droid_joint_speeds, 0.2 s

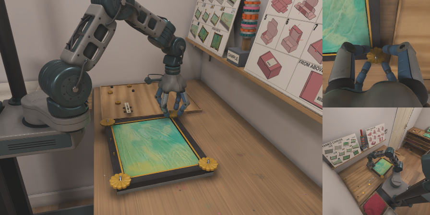R joints 55 -83 32 98 0 50 -17, 519 55 55, 0 0 -100, 71 70 0, 53, tips 0 -36 157, 36 0 157, 0 37 157, -36 0 157. Torso joints 560. Base. Camera 256 -844 520, 21 87 -44, 97 -23 1

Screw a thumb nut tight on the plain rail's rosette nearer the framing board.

[-0.05, 0.04, -0.24, -0.05, 0.00, 0.29, 0.01, 0.67, 0.000, 0.000, 0.000, -0.006, 0.000, 0.000, 0.000, 0.000, 0.000, 0.000, 0.000, 0.000, 0.000, 0.000, 0.000, 0.00]
